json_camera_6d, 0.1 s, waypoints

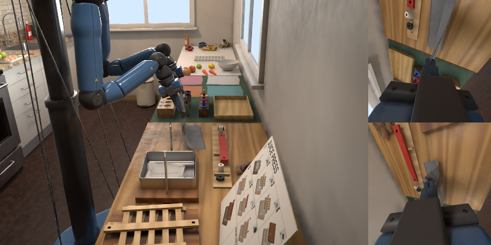R -18 -66 1442, 40 84 35, -91 36 19, 2. L -12 -155 1651, 40 85 35, -92 35 19, 2. Base. Camera 709, -3 -92 -40
{"right": {"position": [-0.018, -0.066, 1.442], "rotation": [-0.032, 0.398, -0.917, -0.914, 0.359, 0.188], "gripper": 0.002}, "left": {"position": [-0.012, -0.155, 1.651], "rotation": [-0.033, 0.397, -0.917, -0.917, 0.352, 0.185], "gripper": 0.002}, "base": [0.000, 0.000, 0.000]}

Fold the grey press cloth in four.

{"right": {"position": [-0.029, -0.056, 1.446], "rotation": [-0.032, 0.397, -0.917, -0.926, 0.334, 0.177], "gripper": 0.001}, "left": {"position": [-0.023, -0.145, 1.656], "rotation": [-0.033, 0.395, -0.918, -0.928, 0.328, 0.174], "gripper": 0.000}, "base": [0.000, 0.000, 0.000]}
